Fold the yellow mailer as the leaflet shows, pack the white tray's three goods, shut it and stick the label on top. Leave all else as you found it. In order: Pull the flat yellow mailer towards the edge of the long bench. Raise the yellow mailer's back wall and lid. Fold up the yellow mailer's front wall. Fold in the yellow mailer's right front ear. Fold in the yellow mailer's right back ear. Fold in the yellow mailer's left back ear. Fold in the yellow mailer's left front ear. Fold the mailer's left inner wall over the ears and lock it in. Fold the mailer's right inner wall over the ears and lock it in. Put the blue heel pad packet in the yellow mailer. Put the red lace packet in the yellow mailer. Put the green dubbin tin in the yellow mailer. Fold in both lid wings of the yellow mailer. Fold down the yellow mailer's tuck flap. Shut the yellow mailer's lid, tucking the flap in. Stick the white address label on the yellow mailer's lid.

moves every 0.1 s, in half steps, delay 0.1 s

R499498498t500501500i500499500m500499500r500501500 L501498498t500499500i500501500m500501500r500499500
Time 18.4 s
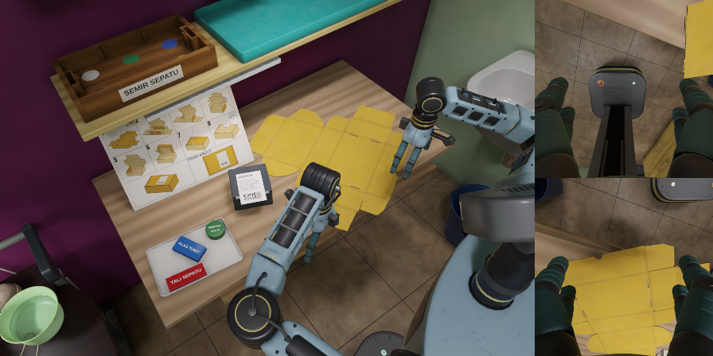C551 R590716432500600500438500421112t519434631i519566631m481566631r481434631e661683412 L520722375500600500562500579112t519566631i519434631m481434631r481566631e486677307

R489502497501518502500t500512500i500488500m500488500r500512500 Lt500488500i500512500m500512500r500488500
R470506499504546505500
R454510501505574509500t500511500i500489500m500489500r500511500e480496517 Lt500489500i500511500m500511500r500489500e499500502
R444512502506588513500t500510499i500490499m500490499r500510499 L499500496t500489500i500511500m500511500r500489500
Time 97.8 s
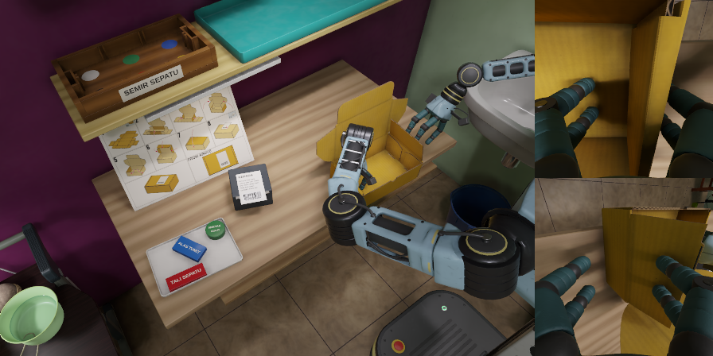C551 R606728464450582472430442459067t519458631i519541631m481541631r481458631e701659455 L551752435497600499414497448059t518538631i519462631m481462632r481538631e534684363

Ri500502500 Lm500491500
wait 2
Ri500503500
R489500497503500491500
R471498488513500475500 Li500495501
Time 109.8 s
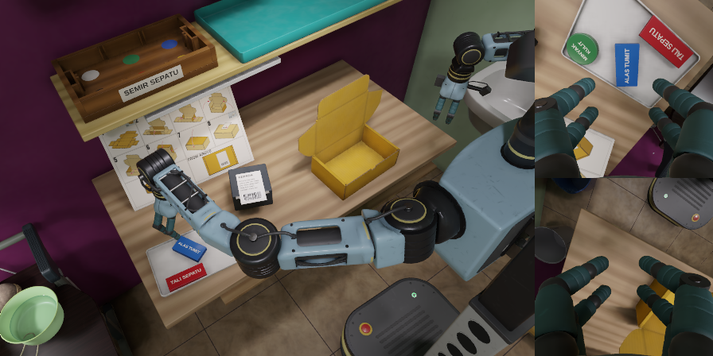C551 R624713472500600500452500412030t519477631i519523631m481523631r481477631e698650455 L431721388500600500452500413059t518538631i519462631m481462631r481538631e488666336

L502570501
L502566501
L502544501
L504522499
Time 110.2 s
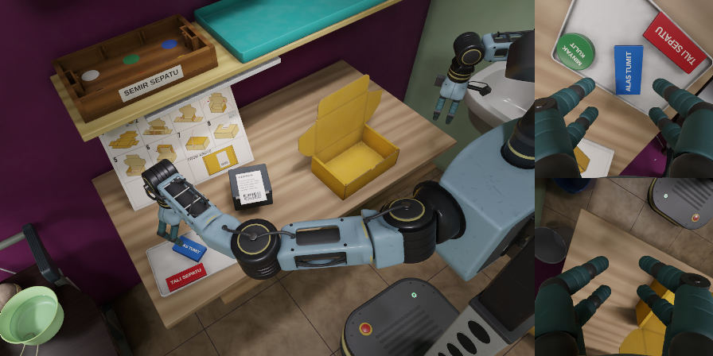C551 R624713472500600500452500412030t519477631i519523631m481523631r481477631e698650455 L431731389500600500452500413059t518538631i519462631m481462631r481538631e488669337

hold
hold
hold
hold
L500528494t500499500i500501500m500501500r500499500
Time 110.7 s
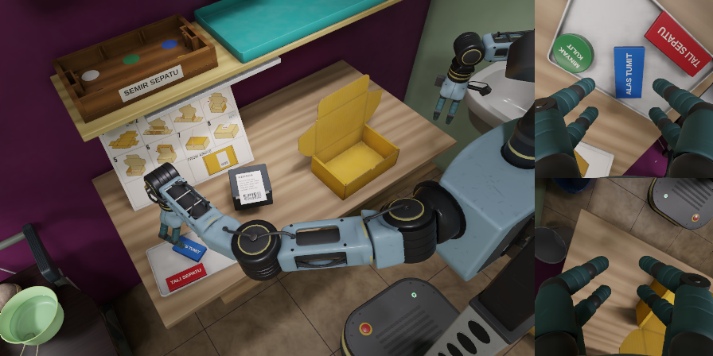C551 R624713472500600500452500412030t519477631i519523631m481523631r481477631e698650455 L432733389500600500452500413059t518538631i519462631m481462631r481538631e488670337

L500556487500498500500
L500584485
L500588487
L502578491
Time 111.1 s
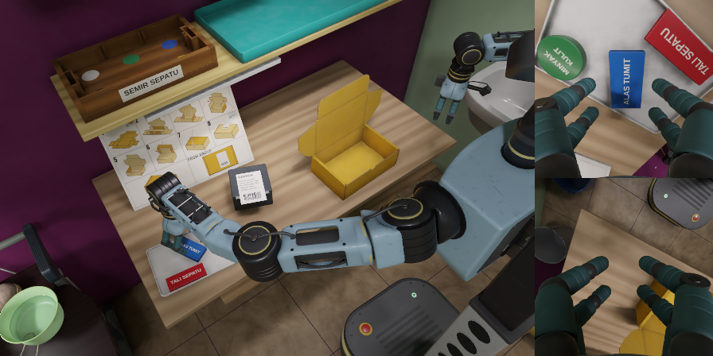C551 R624713472500600500452500412030t519477631i519523631m481523631r481477631e698650455 L431742387500600500452500412058t518537631i519463631m481463631r481537631e489673338

L503558495t500495500i500505500m500505500r500495500
L503534497
Lt500495500i500505500m500505500r500495500
Lt500495500i500505500m500505500r500495500
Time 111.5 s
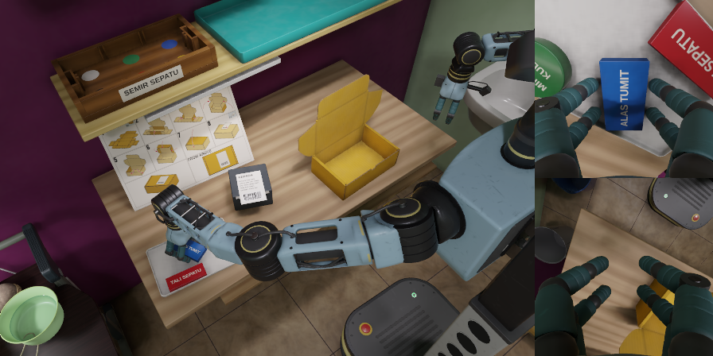C551 R624713472500600500452500412030t519477631i519523631m481523631r481477631e698650455 L431752386500600500452500412050t518533631i519466631m481466631r481534631e489677340

Lt500495500i500505500m500505500r500495500
Lt500495500i500505500m500505500r500495500
Lt500499500i500501500m500501500r500499500
Lt500497499i500506499m500506499r500495499
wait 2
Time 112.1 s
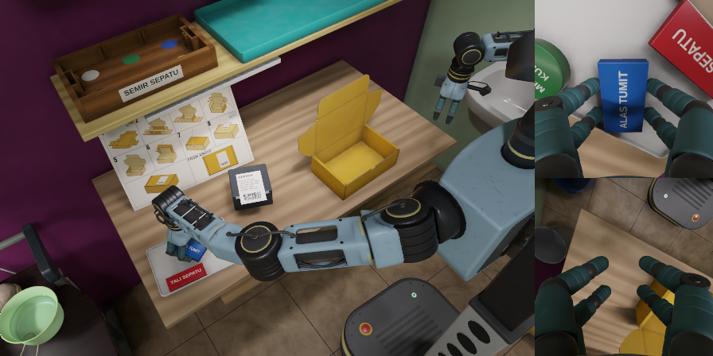C551 R624713472500600500452500412030t519477631i519523631m481523631r481477631e698650455 L431752386500600500452500412044t518529631i519469631m481470631r481530631e490677340

L502492499m500505499
L502470499
L502440499500502500500
L502400499500506500500
L506372500500510500500
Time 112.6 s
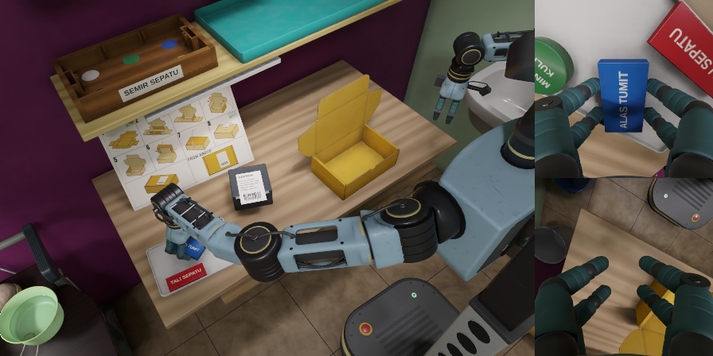C551 R624713472500600500452500412030t519477631i519523631m481523631r481477631e698650455 L431747387500600500452500412043t518529631i519470631m481470631r481530631e489674338

L526362509500512500500e494450466
L550372520500512500500
L586404535500512500500
L615438549499514498500
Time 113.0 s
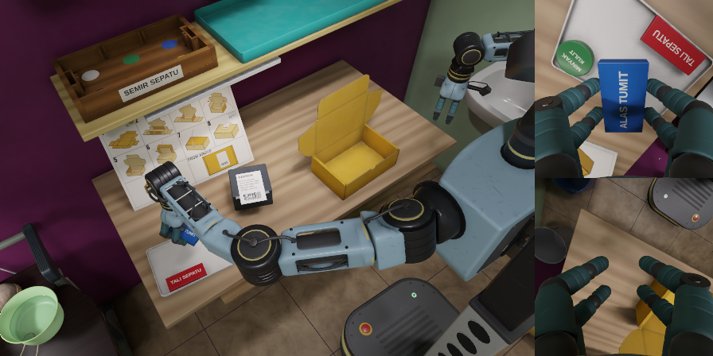C551 R624713472500600500452500412030t519477631i519523631m481523631r481477631e698650455 L435726389499600500446500416043t518529631i519470631m481470631r481530631e488667332

L637468559499514498500
L649486563499512498500
L654494566499512498500
L656498567501512498500
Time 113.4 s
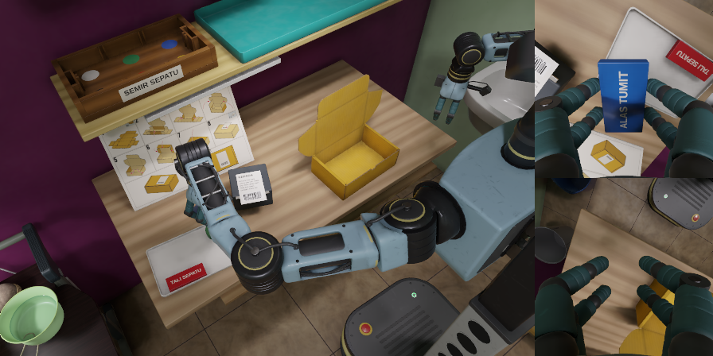C551 R624713472500600500452500412030t519477631i519523631m481523631r481477631e698650455 L453720397499600500441499419043t518529631i519470631m481470631r481530631e489666328

L656498567501512498500e497508530
L656498566501512498500e496510543
L656498567499512498500e496510562
L656498566499512498500
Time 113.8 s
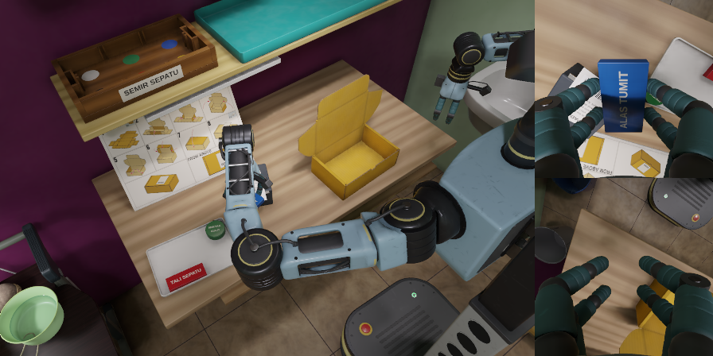C551 R624713472500600500452500412030t519477631i519523631m481523631r481477631e698650455 L478720408499600500436499423043t518529631i519470631m481470631r481530631e488667332

L654498568499512498500
L654498568501512498500
L654498566501512498500
L654496566501512498500
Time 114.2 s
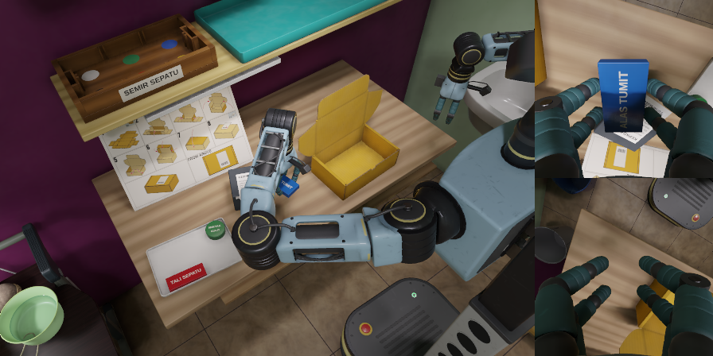C551 R624713472500600500452500412030t519477631i519523631m481523631r481477631e698650455 L502720419499600499431499428043t518529631i519470631m481470631r481530631e488670344

L654498566501512498500
L651498571501512498500e544512625
L647502579501512498500
L641504587499512498500
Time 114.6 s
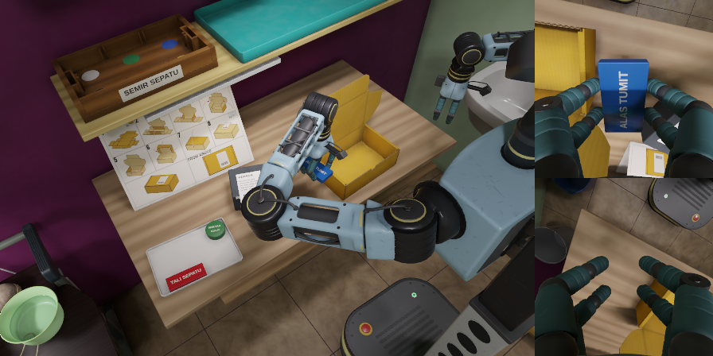C551 R624713472500600500452500412030t519477631i519523631m481523631r481477631e698650455 L527719430499600500426499432043t518529631i519470631m481470631r481530631e493673363

L632508596499512498500
L624510605502512499500
L616512607502510499500
L607514603504510499500
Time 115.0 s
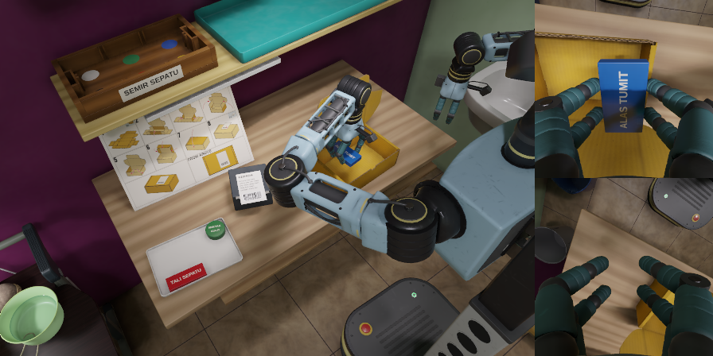C551 R624713472500600500452500412030t519477631i519523631m481523631r481477631e698650455 L549720446500600499422499437043t518529631i519470631m481470631r481530631e505674384

L587512586504508499500
L566508566504508499500
L539504540
hold
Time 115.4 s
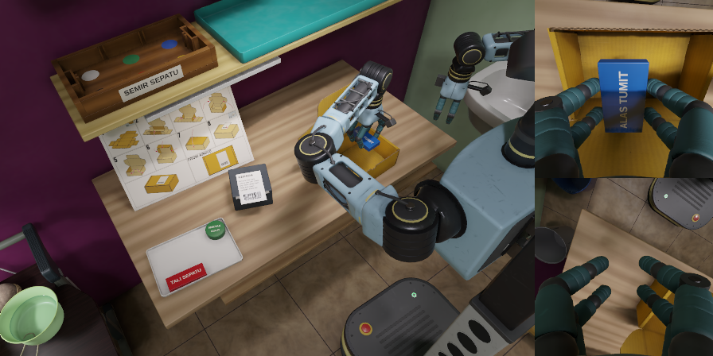C551 R624713472500600500452500412030t519477631i519523631m481523631r481477631e698650455 L564722461500600499419499441043t518529631i519470631m481470631r481530631e522674398

hold
hold
hold
hold
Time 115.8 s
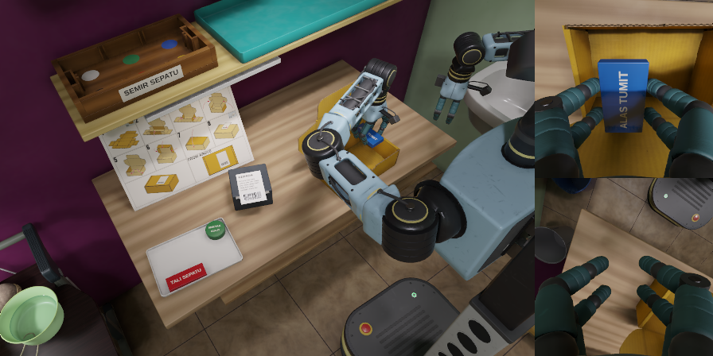C551 R624713472500600500452500412030t519477631i519523631m481523631r481477631e698650455 L567723464500600500418500442043t518529631i519470631m481470631r481530631e525674400

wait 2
L497500497
hold
L497500497
hold
